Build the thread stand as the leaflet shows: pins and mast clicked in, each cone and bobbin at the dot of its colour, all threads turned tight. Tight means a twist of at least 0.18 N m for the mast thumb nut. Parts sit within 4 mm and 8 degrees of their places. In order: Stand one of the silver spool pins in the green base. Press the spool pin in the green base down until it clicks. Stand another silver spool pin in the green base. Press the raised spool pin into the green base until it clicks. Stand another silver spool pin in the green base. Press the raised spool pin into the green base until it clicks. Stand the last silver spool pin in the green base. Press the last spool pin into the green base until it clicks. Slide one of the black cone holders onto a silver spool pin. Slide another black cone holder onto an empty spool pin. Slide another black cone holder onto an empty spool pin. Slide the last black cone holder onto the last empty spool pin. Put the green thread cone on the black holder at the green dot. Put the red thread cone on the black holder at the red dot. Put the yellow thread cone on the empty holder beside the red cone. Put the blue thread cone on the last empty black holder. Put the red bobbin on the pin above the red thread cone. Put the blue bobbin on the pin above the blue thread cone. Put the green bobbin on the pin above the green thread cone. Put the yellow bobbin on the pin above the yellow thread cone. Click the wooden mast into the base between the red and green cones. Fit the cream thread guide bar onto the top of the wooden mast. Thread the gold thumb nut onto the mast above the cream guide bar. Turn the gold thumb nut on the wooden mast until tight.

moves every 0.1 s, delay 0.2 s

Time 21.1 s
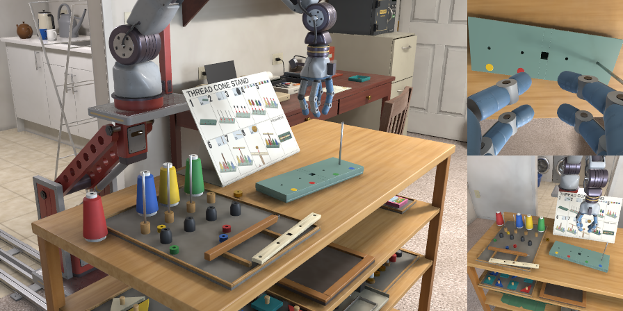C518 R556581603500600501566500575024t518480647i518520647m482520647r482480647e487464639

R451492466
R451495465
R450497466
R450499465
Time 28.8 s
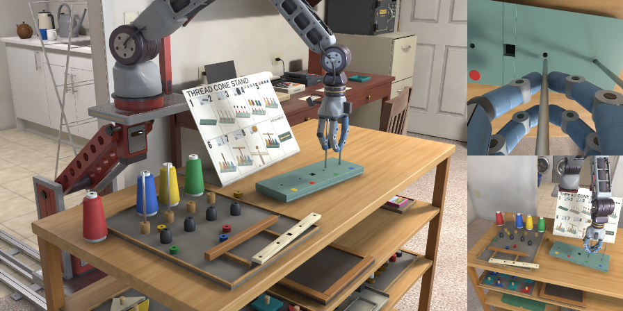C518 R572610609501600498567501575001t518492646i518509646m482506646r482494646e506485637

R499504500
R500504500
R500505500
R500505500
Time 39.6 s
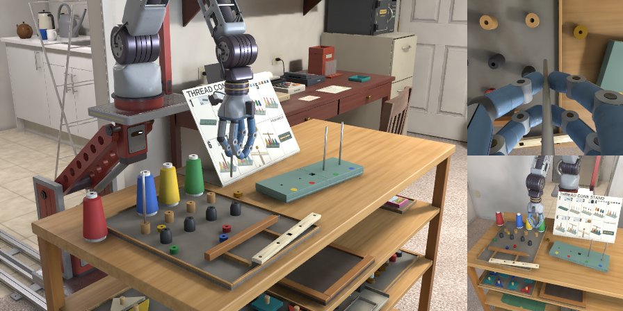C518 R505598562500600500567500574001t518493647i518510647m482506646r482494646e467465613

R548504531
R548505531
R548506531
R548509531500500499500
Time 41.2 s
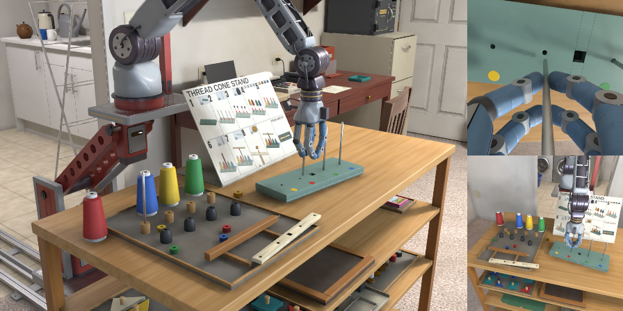C518 R553610592501600499567500574001t518493647i518510647m482506646r482494646e496479627

hold
R498501502500500499500
R495502503
R495503504500500499500
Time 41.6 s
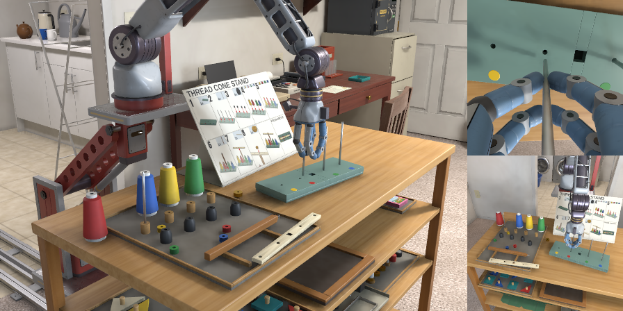C518 R553610592501600499567500574001t518493647i518510647m482506646r482494646e496479627

R496504503
R498504502
R499503500
R500504500
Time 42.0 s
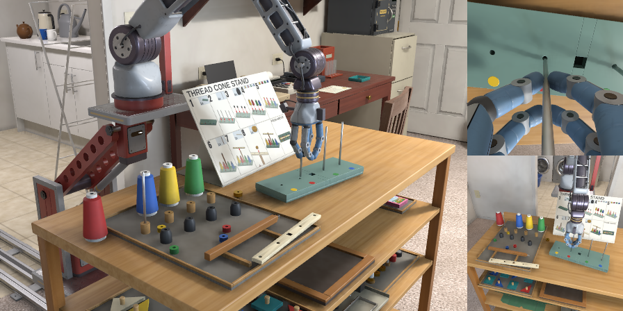C518 R551611593502600499567500574001t518493647i518510647m482506646r482494646e496478628

R500505500
R500506500
R500505500
hold
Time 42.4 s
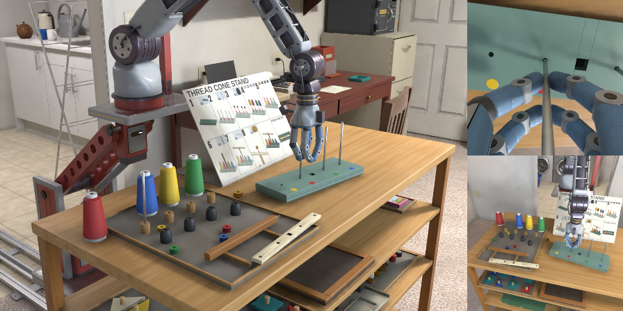C518 R551613593502600499567500574001t518493647i518510647m482506646r482494646e496479627

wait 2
Rt500504498i500494498m500496498r500504498
Rt500501500i500499500m500499500r500501500
Rt500499500i500501500m500501500r500499500
hold
Rt500499500i500501500m500501500r500499500
Rt500499500m500501500r500499500
Rt500494500i500505500m500505500r500495500
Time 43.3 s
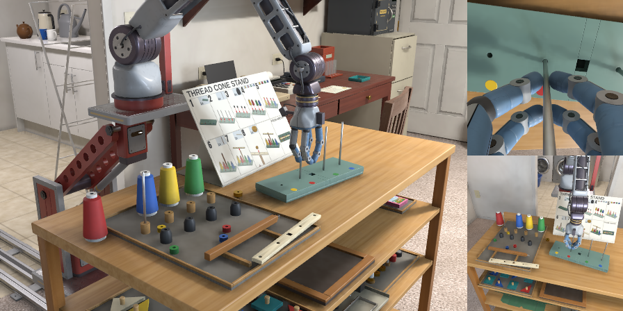C518 R551614593502600499567500574004t518491647i518512647m482507646r482492646e497479627

Rt500493499i500506499m500507500r500493500
Ri500504499m500507500
Rt500498500i500501500r500496501
hold
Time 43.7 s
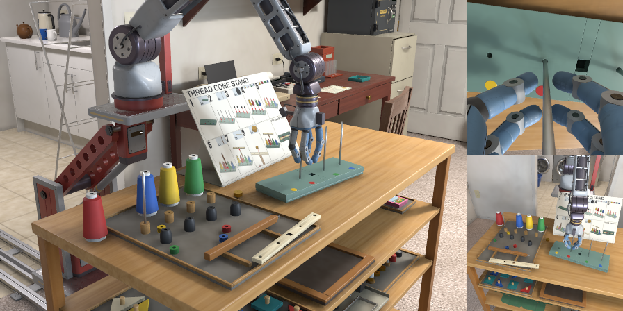C518 R551614593502600499567500574015t518485647i518516647m482512646r482487646e497479627

hold
Rr500499500
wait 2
R500504501501500502500t500498500i500502500m500502501r500498500
R500508502502500503500r500498500
R500509502501500503500
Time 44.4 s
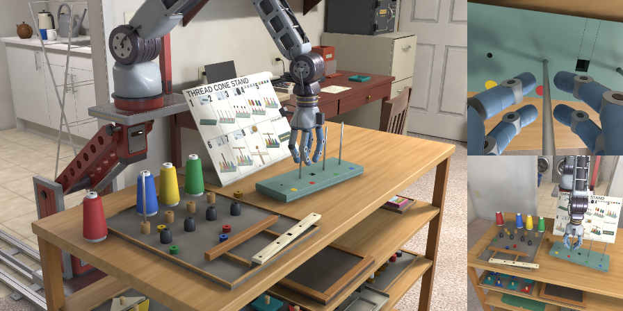C518 R551614593502600499567500574016t518484647i518516647m482516646r482484647e497479627

R499507501m500501500
R500506500
R499508500
R499509500
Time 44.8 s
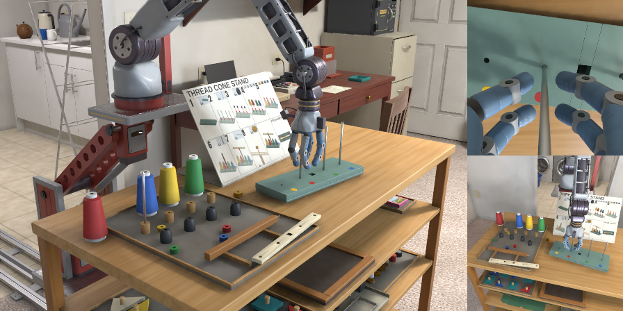C518 R551617594499600500567501574020t518482647i518518647m482517647r482482647e499482626

R499510500
R499511500
R499511500
R499509500
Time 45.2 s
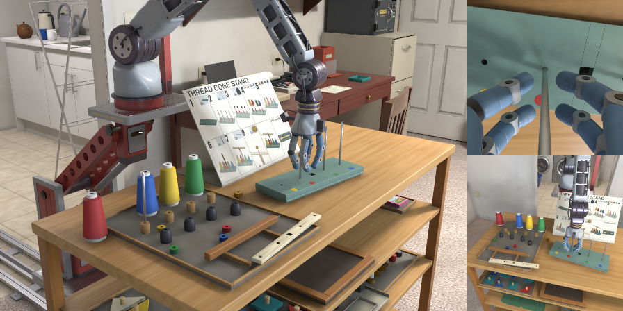C518 R551619594499600500567501574020t518482647i518518647m482518647r482482647e499483626

hold
hold
R499501501
R499492501t500499500i500501500m500501500r500499500
R499475500t500498500i500502500m500502500r500498500
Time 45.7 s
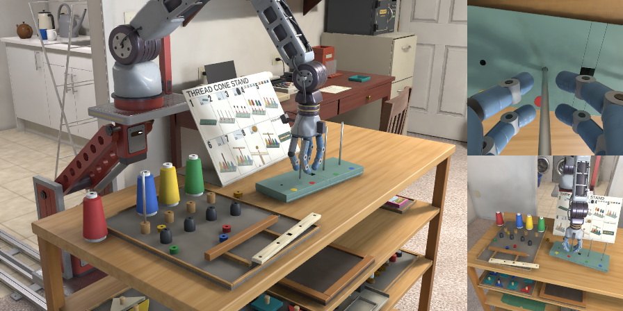C518 R551620594499600500567501574020t518482647i518518647m482518647r482482647e500484625

R497457499
R489448497
R479449494
R468455489
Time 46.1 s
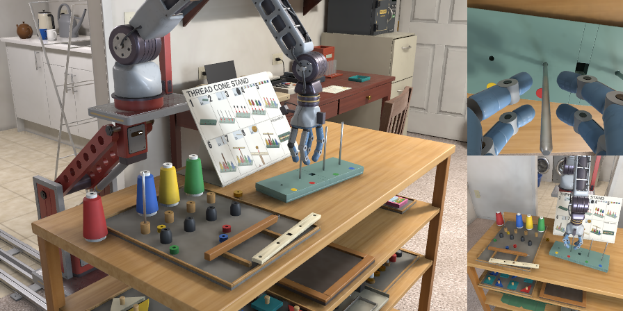C518 R551610594499600500567501574023t518480647i518520647m482519647r482481647e496478628

R459461486
R453468483
R451473481
R450479478
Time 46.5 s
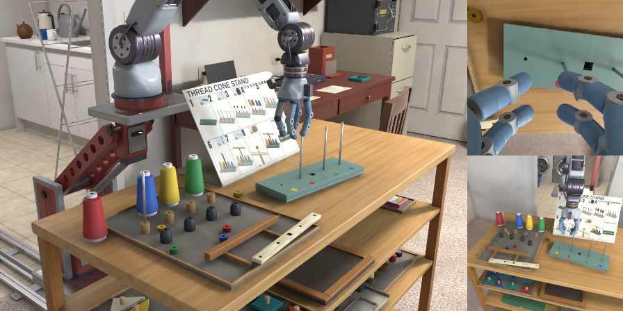C518 R539592590500600500567500574024t518480647i518520647m482520647r482480647e483464630

R449482476
R449485474
R450487472
R451490470
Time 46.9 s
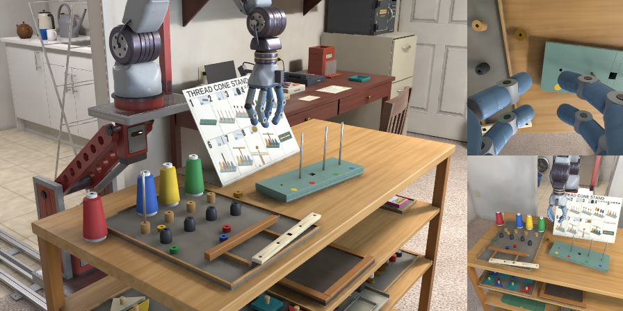C518 R519583582500600500567500574024t518480647i518520647m482520647r482480647e468455630

R451492468
R452495465
R454497463
R455499461
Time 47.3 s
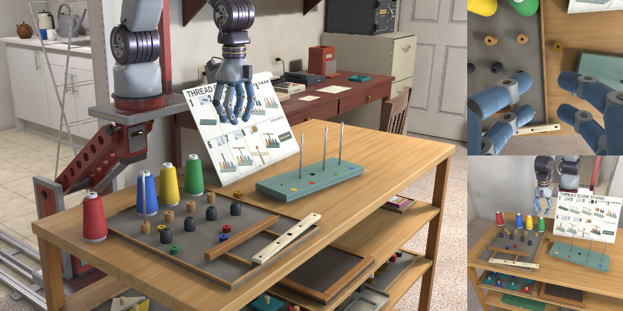C518 R499578571500600500567500574024t518480647i518520647m482520647r482480647e457452628

R457501460500501501500
R458504459
R460506457
R462510456500500500500
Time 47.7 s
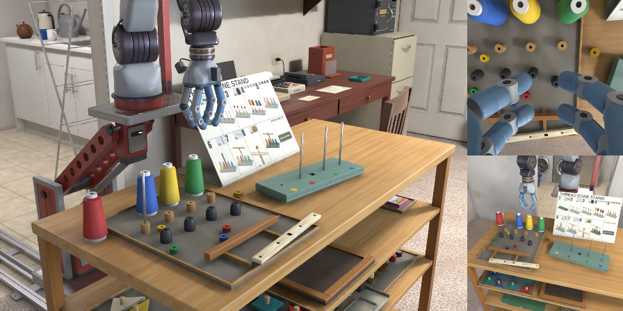C518 R480577556500600501567500574024t518480647i518520647m482520647r482480647e449453621

R464513455
R467518455
R469523457
R475531463
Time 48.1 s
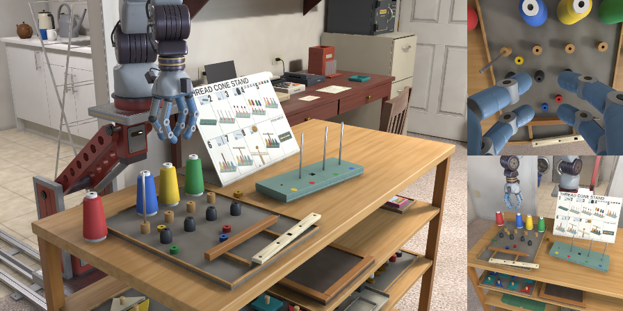C518 R464581539500600501568499574024t518480647i518520647m482520647r482480647e443459609

R481538470
R489547482
R496552492
R499550499
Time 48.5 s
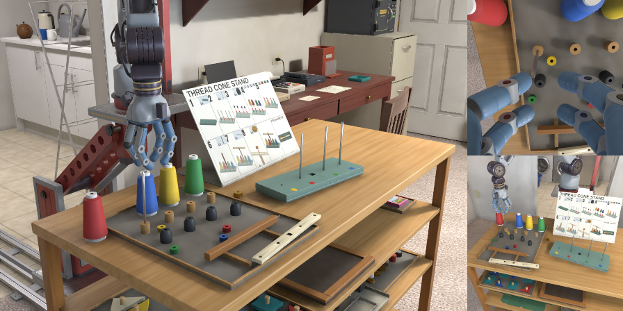C518 R453593524500600501568499574024t518480647i518520647m482520647r482480647e439471595

R500543500
R500531501
R501520501
R500509500
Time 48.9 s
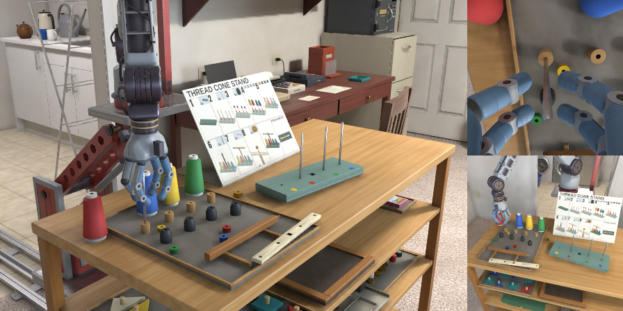C518 R452612522500600501568499574024t518480647i518520647m482520647r482480647e440482586

hold
R500500500
hold
hold
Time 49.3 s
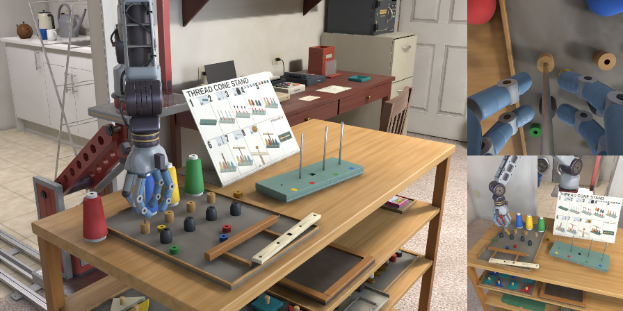C518 R452618522500600501568500574024t518480647i518520647m482520647r482480647e441485584

R500500501t500504500i500496500m500496500r500504500
Rt500504499i500495499m500495499r500505499
Rt500507498i500490497m500490497r500510497
Rt500502500i500498500m500498500r500502500
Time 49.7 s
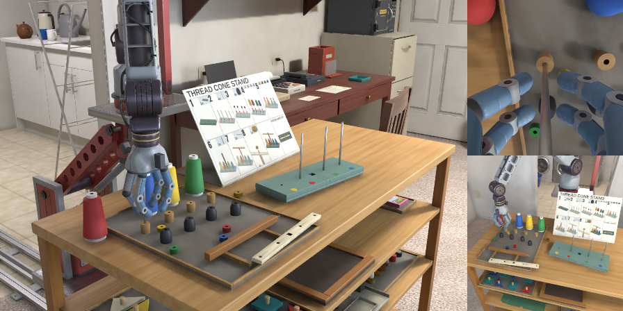C518 R452618522500600501568500574020t518482647i518518647m482518647r482482647e441485584

Rt500503501i500497501m500497501r500503501
Rt500503501i500498501m500498501r500502501
Rt500505500i500496500m500496500r500504500
Rt500505500i500495500m500495500r500505500
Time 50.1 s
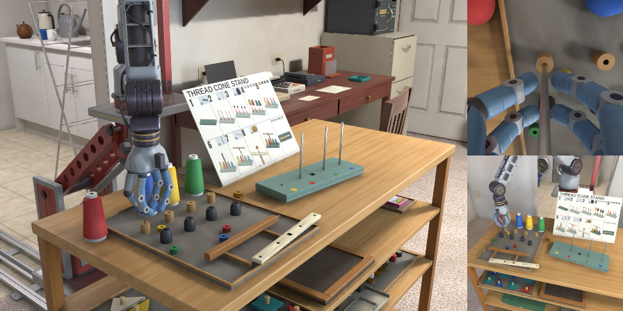C518 R452618522500600501568500574010t518487647i518513647m482513647r482487646e441485585

Rt500505500i500495500m500496500r500504500
Rt500500499i500500499m500495500r500504500
Rt500502499i500497499m500499500r500501500
Rt500506498i500492497m500495498r500505498
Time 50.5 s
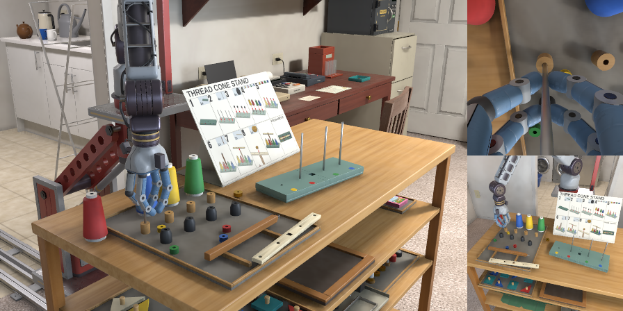C518 R452618522500600501568500574003t518491647i518510647m482508647r482492646e441485585

Rt500509497i500488495m500491495r500509495
hold
Ri500488495r500508496
hold
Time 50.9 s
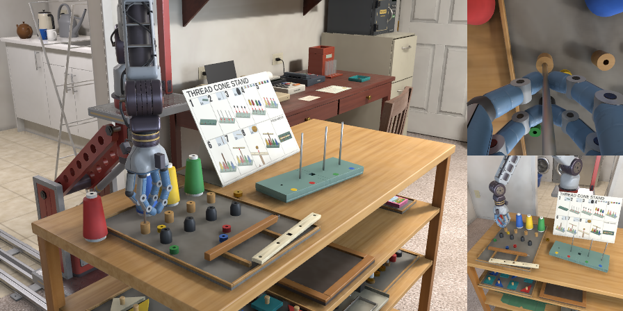C518 R452618522500600501568500574001t518492647i518510647m482506646r482494646e441485585

hold
R500493500
R500485500
R500475500
R501470501
R508470506
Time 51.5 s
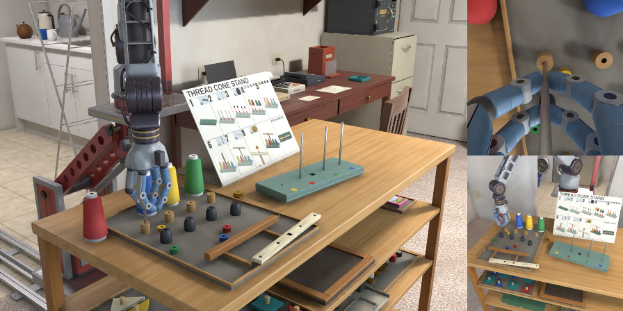C518 R452615522500600501568500574001t518492647i518509647m482506645r482494645e440483586

R517476512
R530482520
R539486527500500500500
R546489531
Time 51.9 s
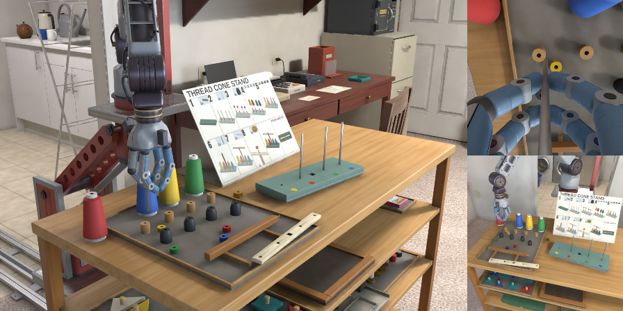C518 R455604524500600501568500573001t518492647i518509646m482506645r482494645e441476591

R547492533
R548494533500500499500
R547496533
R547498533
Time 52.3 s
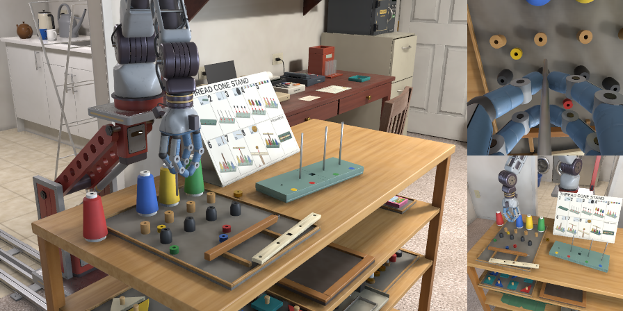C518 R473599536500600500568500573001t518492647i518509646m482506645r482494645e450470599

R547499533
R548499533500500499500
R547501533
R547503533
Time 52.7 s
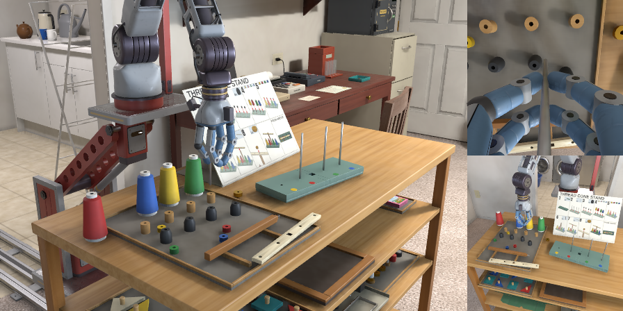C518 R492598549500600500568500573001t518492647i518509646m482506645r482494645e460467606

R547504532
R548505532500500499500
R547506533
R547508533
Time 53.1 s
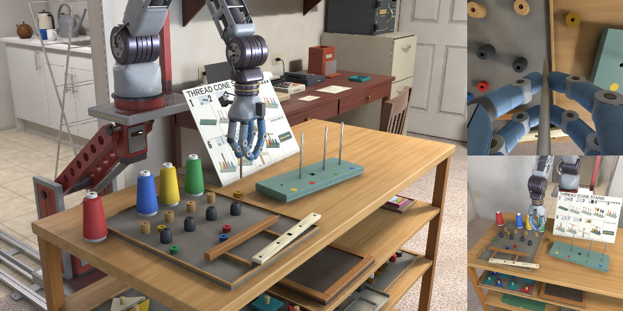C518 R511599561500600500568500573001t518492647i518509646m482506645r482494645e471467613

R545511531
R539515527500500499500
R531517521
R518517513
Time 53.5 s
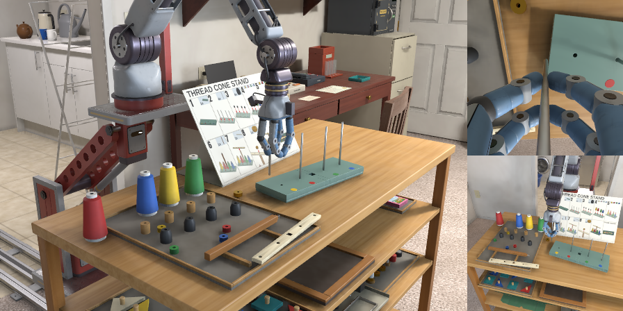C518 R530602574501600499568500573001t518492647i518509646m482506645r482494645e482471619

R508514506
R502508501
hold
hold
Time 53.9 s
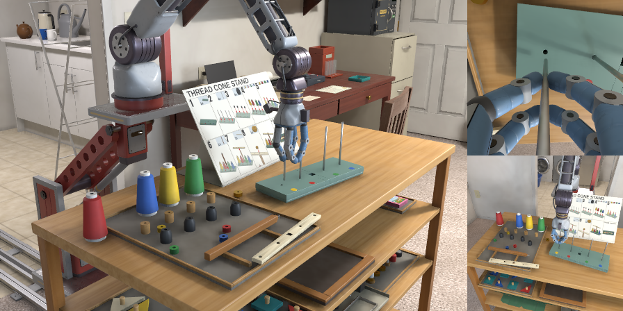C518 R539609580501600499568500573001t518492647i518509646m482506645r482494645e488476620

hold
R498501502499500500500
R496503503499500501500
R496504503
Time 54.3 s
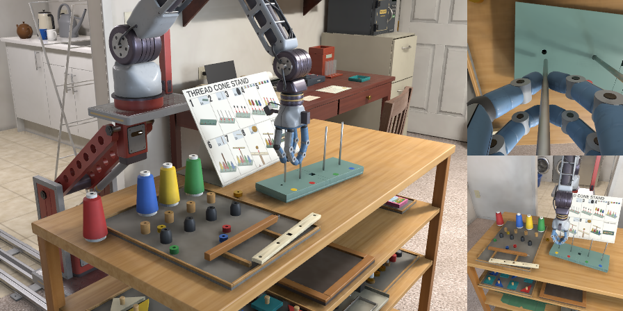C518 R539609580501600499568500573001t518492647i518509646m482506645r482494645e489476620

R497504502500500501500
R498503501
R499503501
R499504500
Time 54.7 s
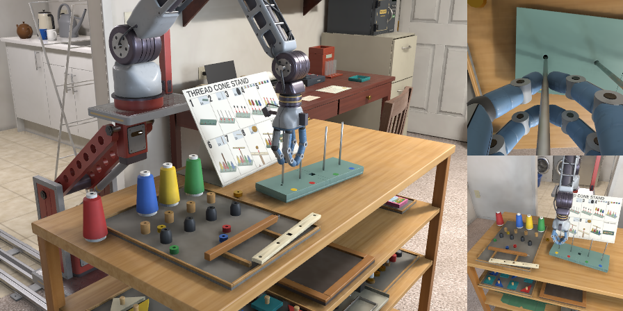C518 R538611581500600498568501573001t518492647i518509646m482506645r482494645e489476620

R500505500
R500506500i500489496
R500505500
R500503500
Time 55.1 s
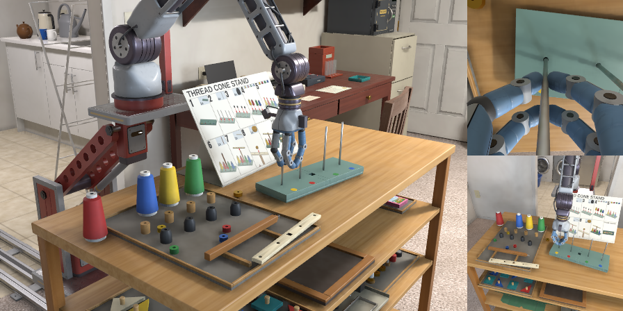C518 R537613581500600498568501573001t518492647i518509647m482506645r482494645e490477620

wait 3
Rt500504498i500495498m500496498r500504498
Rt500501500i500499500m500499500r500501500
Rt500499500i500501500m500501500r500499500
hold
R500500500t500499500i500501500m500501500r500499500
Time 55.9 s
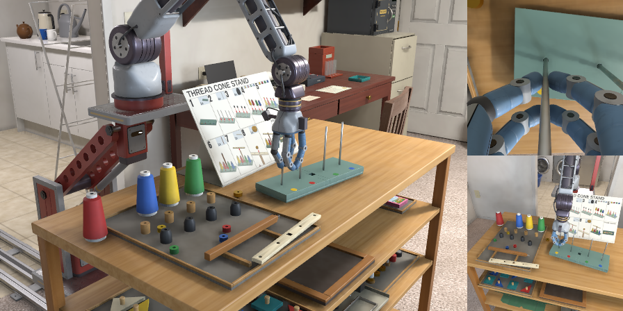C518 R537614581500600498568501573003t518491647i518510647m482507646r482493646e490478620

Rt500499500m500501500r500499500
Rt500494500i500505500m500505500r500495500
Rt500494499i500506499m500507500r500493500
Ri500504500
Rt500498500m500504501r500496501
